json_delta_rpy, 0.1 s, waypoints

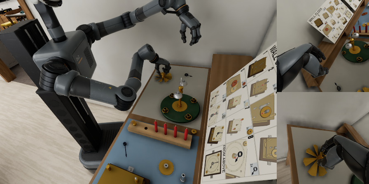R 546 150 44, 0 0 -100, 94 34 0, 27, tips 17 25 124, 26 69 125, 6 68 125, -13 40 67. L 680 61 285, 0 -2 -100, -64 77 -1, 29, tips 17 -24 124, 26 -69 124, 6 -70 124, -13 -40 67. Base. Camera 475 -691 629, -11 74 -66, 99 2 -14

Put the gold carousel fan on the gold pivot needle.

{"right": {"position": {"x": 0.2, "y": 0.1, "z": -1.2}, "rotation": {"roll": 0.1, "pitch": -0.5, "yaw": -0.7}, "grip": 0.18, "thumb": {"thumb_x": 0.0, "thumb_y": 5.1, "thumb_z": 0.0}, "index": {"index_x": -0.5, "index_y": -6.2, "index_z": -0.1}, "middle": {"middle_x": 0.0, "middle_y": -5.6, "middle_z": -0.1}, "ring": {"ring_x": 0.0, "ring_y": 0.0, "ring_z": -0.1}}, "left": {"position": {"x": 0.0, "y": 0.0, "z": -0.1}, "thumb": {"thumb_x": -0.1, "thumb_y": 0.0, "thumb_z": 0.0}, "index": {"index_x": 0.4, "index_y": 0.6, "index_z": 0.0}, "middle": {"middle_x": 0.0, "middle_y": -0.4, "middle_z": 0.9}, "ring": {"ring_x": -0.1, "ring_y": -0.2, "ring_z": -0.6}}, "base": {"forward": 0.1, "left": 0.0, "turn_left": 0.0}}
